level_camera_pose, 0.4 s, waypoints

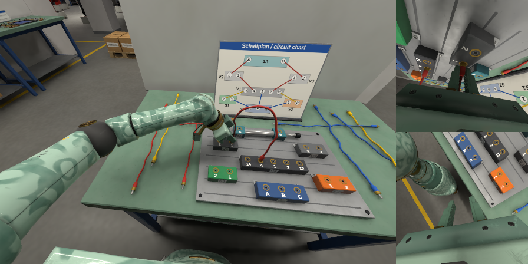R 432 318 26, -39 90 19, 43 -1 90, 34. L 135 430 366, 61 79 11, -16 0 99, 13. Base. Head 6 47. Camera 498, 0 73 68, 100 0 0
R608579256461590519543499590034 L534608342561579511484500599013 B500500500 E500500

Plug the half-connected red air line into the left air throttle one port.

R608580257461590519543499590034 L534609342559580510484500599000
